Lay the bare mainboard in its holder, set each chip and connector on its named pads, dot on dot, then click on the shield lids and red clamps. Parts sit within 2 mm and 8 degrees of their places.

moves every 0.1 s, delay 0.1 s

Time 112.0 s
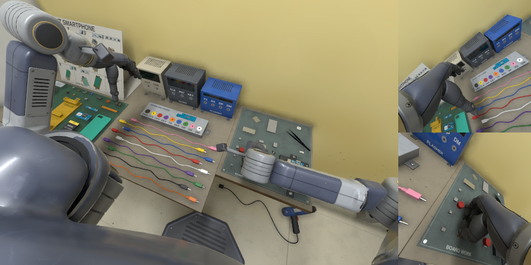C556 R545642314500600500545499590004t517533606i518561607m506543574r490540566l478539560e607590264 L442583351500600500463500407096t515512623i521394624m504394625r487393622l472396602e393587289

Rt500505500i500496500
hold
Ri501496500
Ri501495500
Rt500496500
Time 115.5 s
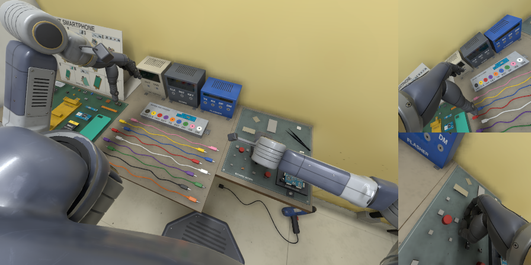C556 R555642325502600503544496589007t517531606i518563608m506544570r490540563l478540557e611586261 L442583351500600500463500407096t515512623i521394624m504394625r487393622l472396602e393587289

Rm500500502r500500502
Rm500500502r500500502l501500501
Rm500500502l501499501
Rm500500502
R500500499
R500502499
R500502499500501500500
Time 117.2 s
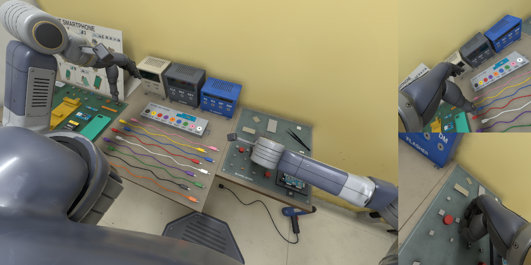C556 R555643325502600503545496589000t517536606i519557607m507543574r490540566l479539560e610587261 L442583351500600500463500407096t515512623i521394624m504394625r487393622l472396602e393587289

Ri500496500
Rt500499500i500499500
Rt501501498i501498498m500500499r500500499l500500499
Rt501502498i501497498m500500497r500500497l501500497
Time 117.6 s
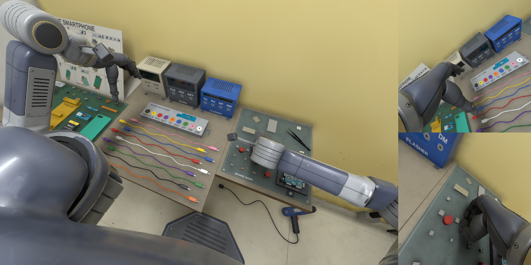C556 R555643325502600503545496589000t517536606i519555608m507543574r490540566l479539560e610587261 L442583351500600500463500407096t515512623i521394624m504394625r487393622l472396602e393587289

R500499499t501504498i501496498
R500495499t500504499m500500497r500500497l501500497
R504489497m500500497r500500497l500500497
R509483495m500500497
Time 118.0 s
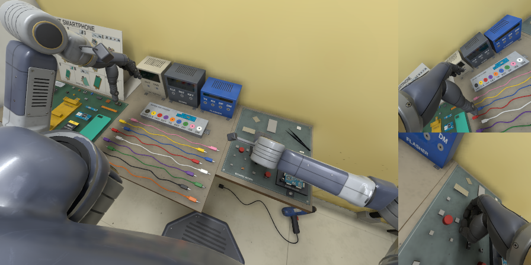C556 R555642325502600503545496589000t518535606i519554607m507543571r490540562l479539556e611586260 L442583351500600500463500407096t515512623i521394624m504394625r487393622l472396602e393587289

R518483491m500500497r500500497l500501498e515489485
R530487485e522486472
R539492481i500497499m500500497r500501498l500501498e525486460
R544496479e524487451
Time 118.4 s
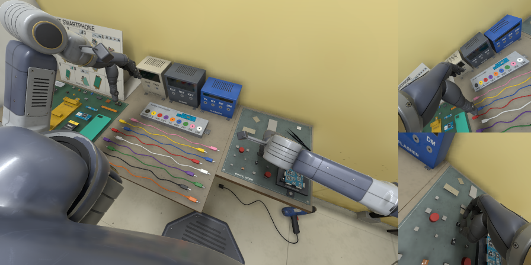C556 R565635320502600503545496589000t518535607i519554607m507544567r490540559l479540554e619581249 L442583351500600500463500407096t515512623i521394624m504394625r487393622l472396602e393587289

R544499479500499500500e520487448
R541500480t501505497i501496498m500501499r500501499l500501499e514487451
R533501484e509489461
R522502490e504493476
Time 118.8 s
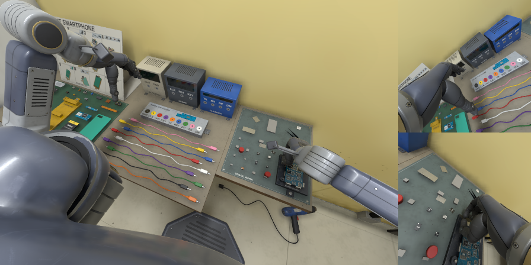C556 R583635312502600503545496589000t518536606i519554608m507544565r490541558l478541552e626576228 L442583351500600500463500407096t515512623i521394624m504394625r487393622l472396602e393587290

R512502494
R505501498
R501501499
hold
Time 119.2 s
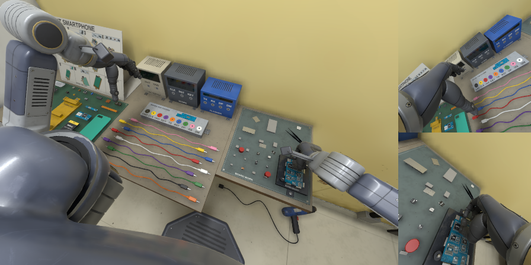C556 R588636310502600503544496590000t518536606i519554608m507544565r490542558l478541552e626575225 L442583351500600500463500407096t515512623i521394624m504394625r487393622l472396602e393587290

hold
hold
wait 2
R499499500
hold
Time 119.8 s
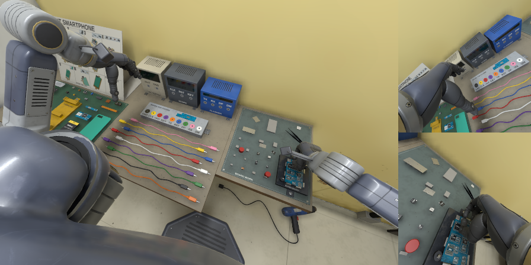C556 R588636310502600503544496589000t518536606i519554608m507544565r490542558l478541552e626575225 L442583351500600500463500407096t515512623i521394624m504394625r487393622l472396602e393587290

hold
R500500499
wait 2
R500501499500501500500
R500502499500502500500
hold
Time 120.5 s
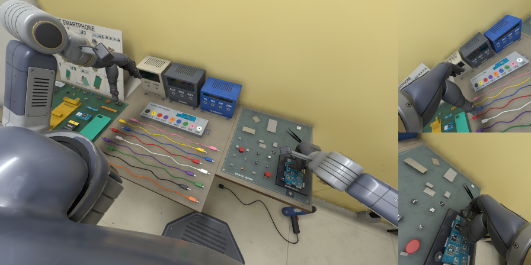C556 R588636310502600503546497589000t518536606i519554608m507544565r490542558l478541552e626576225 L442583351500600500463500407096t515512623i521394624m504394625r487393622l472396602e393587290

hold
R500500499
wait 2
Rt500503498i500497498
Rt500501500i500499500
Rt500499500i500501500
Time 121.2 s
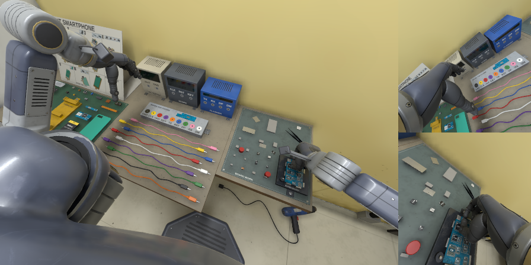C556 R587637310502600503546496589000t518536606i519554608m507544565r490542558l478541552e626576226 L442583351500600500463500407096t515512623i521394624m504394625r487393622l472396602e393587289

Rt500498500i500502500
Rt500496501i500504500
Rt500496500i499507500m500499504r500500502l500499502
Rt500498500m500500506l500500503
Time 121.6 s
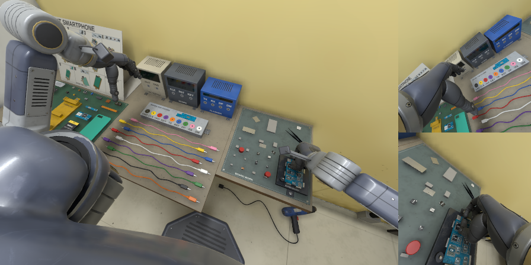C556 R587637310502600503546496589003t518533607i519557608m507544565r490542558l478541552e626576226 L442583351500600500463500407096t515512623i521394624m504394625r487393622l472396602e393587290

Rm500500506r500499506l500499503
Rm500500505
Rm500499504r500499505l501498504
R500499499
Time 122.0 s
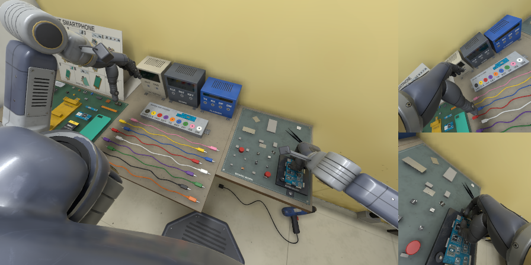C556 R587637310502600503546496589006t518532606i518562608m507544572r490541564l478540555e626576226 L442583351500600500463500407096t515512623i521394624m504394625r487393622l472396602e393587290

R500497499
R499494499l500500502
R495493501500500501500
R489494503499500501500
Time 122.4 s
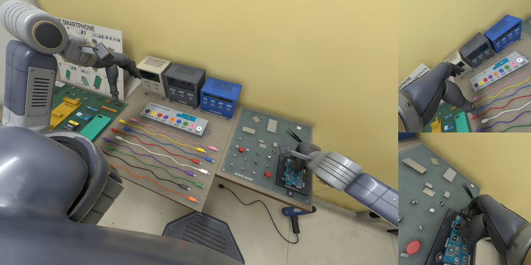C556 R587635310502600503546497589006t518532606i518562608m507543574r491540565l479539559e626575226 L442583351500600500463500407096t515512623i521394624m504394625r487393622l472396602e393587290

R479496507497500501500e497501528
R470498511496500502500e494503538
R464500513496500503500e490505543
R461500513496499503500
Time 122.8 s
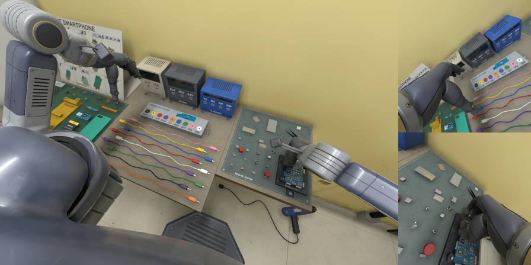C556 R577634314499600498546502589006t518532606i518562608m507543574r490540565l479539560e623577241 L442583351500600500463500407096t515512623i521394624m504394625r487393622l472396602e393587289

R462500512495499502500
R467501511496500502500
R476502508497500502500
R486502504
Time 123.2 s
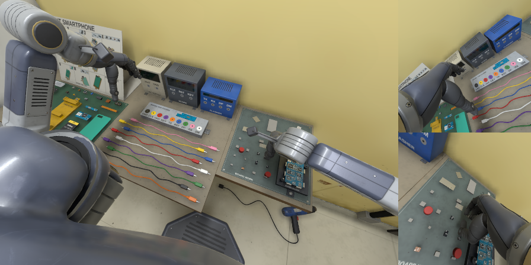C556 R561634319496600492545509589006t518532606i518562608m507543574r490540565l479539560e616580256 L442583351500600500463500407096t515512623i521394624m504394625r487393622l472396602e393587289

R494502501
hold
hold
hold
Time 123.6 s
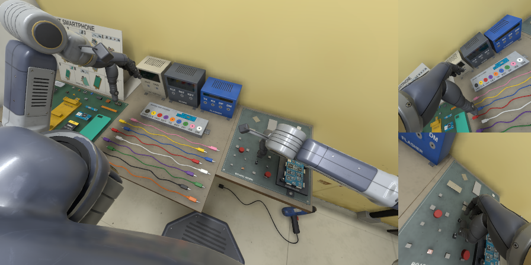C556 R558635320495599491545510589006t518532606i518562608m507543574r490540565l479539560e615581258 L442583351500600500463500407096t515512623i521394624m504394625r487393622l472396602e393587289

hold
R500506499500499500500e501498500
R500512498500498500500
R501513498500498500500
R500510498
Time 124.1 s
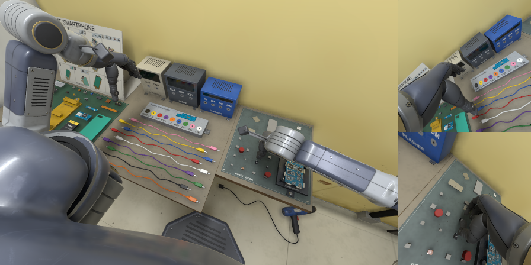C556 R558639320496599491544510589006t518532606i518562608m507543574r490540565l479539560e615581257 L442583351500600500463500407096t515512623i521394624m504394625r487393622l472396602e393587289

R500507498
R500504498
hold
hold
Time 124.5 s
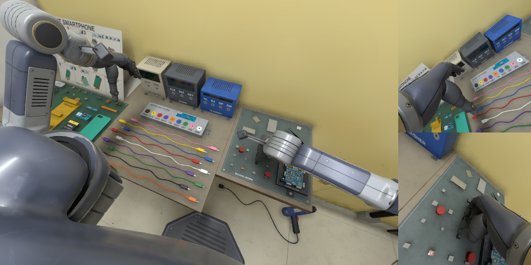C556 R558642320496599491543510590006t518532606i518562608m507543574r490540565l479539560e615583257 L442583351500600500463500407096t515512623i521394624m504394625r487393622l472396602e393587289

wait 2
Rt500504500i500495500
Rt500505500
Ri500495500
Ri501494500
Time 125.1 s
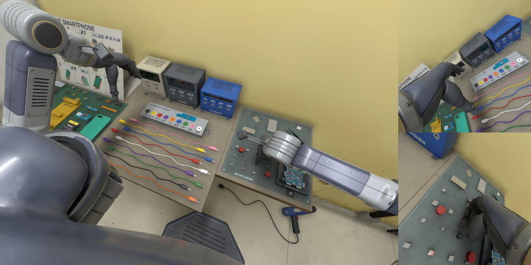C556 R558642320496599491543510590000t518536606i518558608m507543574r490540565l479539560e615583257 L442583351500600500463500407096t515512623i521394624m504394625r487393622l472396602e393587289

Rt500496500i501497500
Rt500499499i500498498m500501499l500500499
Rm500500497r500500498l500500498
R501498499t500503499i500498498r500500497l501500497
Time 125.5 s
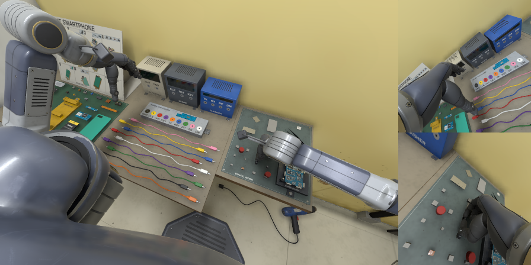C556 R558642320496599491543510590000t517534606i519555607m507544573r491540565l478539559e615583257 L442583351500600500463500407096t515512623i521394624m504394625r487393622l472396602e393587289

R500496500500499500500m500500497
R499495503501494500500m500500497r499500498l500501498
R498495507503487499500r499501498
R497496513504477499500l500501499e508487495
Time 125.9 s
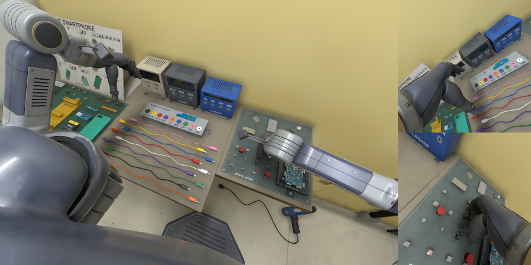C556 R558640322497600492534509594000t517535606i519554607m507543569r490540562l479540556e616581256 L442583351500600500463500407096t515512623i521394624m504394625r487393622l472396602e393587289

R495499518506468499500i500499500e509483494
R495501520507463500500e508484493
R495502519507464501500e507483495
R496503514505473501500
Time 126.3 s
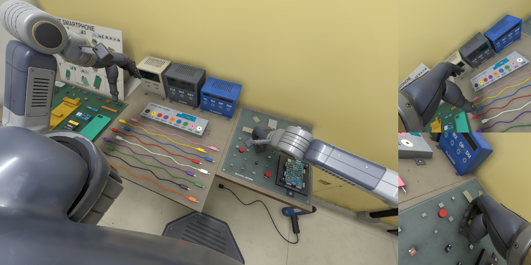C556 R555640330500600500483500599000t517535606i519554607m507543569r490541561l479540556e619573254 L442583351500600500463500407096t515512623i521394624m504394625r487393622l472396602e393587289

R498504509504482501500
R499504504503491501500
hold
R501501499
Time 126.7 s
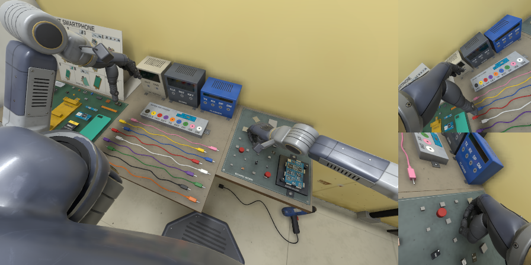C556 R555642333499600504467496594000t517535606i519554607m507543569r490541561l479540556e620571254 L442583350500600500463500407096t515512623i521394624m504394625r487393622l472396602e393587289

hold
R500500499
hold
Ri500499500
Rt500501500
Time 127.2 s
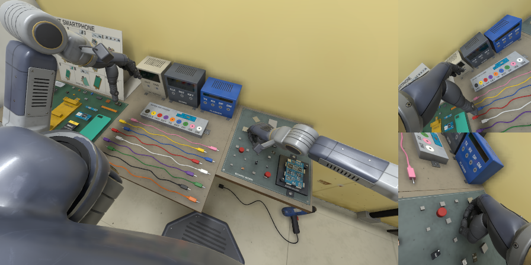C556 R555642333499600504467496594000t517535606i519554607m507543569r490541561l479540556e620572254 L442583351500600500463500407096t515512623i521394624m504394625r487393622l472396602e393587289

Rt500499500i500501500
Rt500498500i500502500
Rt500496500i499504500
Rt500494501i499508500m500500501r500500501l500500501
